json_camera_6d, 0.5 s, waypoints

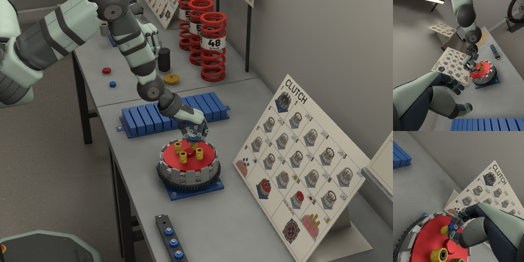R -8 18 1617, 6 82 57, 99 -12 6, 13, tips 11 26 104, 21 52 105, 5 52 105, -9 36 47. L -145 -214 1719, 5 94 34, -76 -19 63, 29, tips 13 -18 105, 20 -60 105, 5 -60 106, -8 -34 55. Base. Camera 1054, -1 -82 -57
{"right": {"position": [-0.008, 0.018, 1.617], "rotation": [-0.119, -0.558, 0.821, 0.991, -0.120, 0.061], "gripper": 0.013, "thumb": [0.011, 0.026, 0.104], "index": [0.021, 0.052, 0.105], "middle": [0.005, 0.052, 0.105], "ring": [-0.009, 0.036, 0.047]}, "left": {"position": [-0.145, -0.214, 1.719], "rotation": [-0.653, 0.284, -0.702, -0.756, -0.187, 0.628], "gripper": 0.029, "thumb": [0.013, -0.018, 0.105], "index": [0.020, -0.060, 0.105], "middle": [0.005, -0.060, 0.106], "ring": [-0.008, -0.034, 0.055]}, "base": [0.000, 0.000, 0.000]}

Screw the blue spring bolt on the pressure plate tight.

{"right": {"position": [-0.007, 0.018, 1.617], "rotation": [-0.049, -0.561, 0.826, 0.997, -0.080, 0.005], "gripper": 0.000, "thumb": [0.020, 0.046, 0.096], "index": [0.018, 0.039, 0.101], "middle": [0.005, 0.043, 0.101], "ring": [-0.009, 0.035, 0.047]}, "left": {"position": [-0.145, -0.214, 1.718], "rotation": [-0.653, 0.285, -0.702, -0.756, -0.188, 0.627], "gripper": 0.029, "thumb": [0.013, -0.018, 0.105], "index": [0.020, -0.060, 0.105], "middle": [0.005, -0.060, 0.106], "ring": [-0.008, -0.034, 0.055]}, "base": [0.000, 0.000, 0.000]}
